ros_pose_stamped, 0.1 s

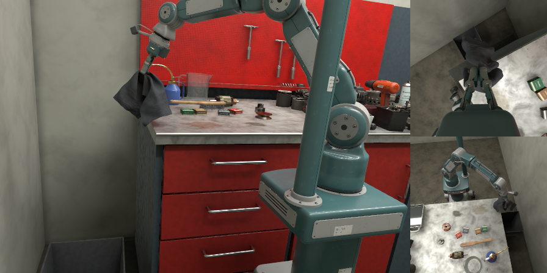R 452 486 1083, 18 39 -90, 89 -45 -1, 2. Base. Camera -667 612 1174, 92 -30 -27, -28 -96 8
pose: {position: {x: 0.4517, y: 0.4864, z: 1.0833}, orientation: {x: -0.831, y: -0.510, z: -0.185, w: 0.121}}
gripper: {position: 0.0024}
base: {forward: 0.0000, left: 0.0000, turn_left: 0.000}

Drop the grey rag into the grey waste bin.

pose: {position: {x: 0.4518, y: 0.4830, z: 1.0847}, orientation: {x: -0.831, y: -0.510, z: -0.186, w: 0.121}}
gripper: {position: 0.0000}
base: {forward: -0.0069, left: 0.0254, turn_left: 0.000}
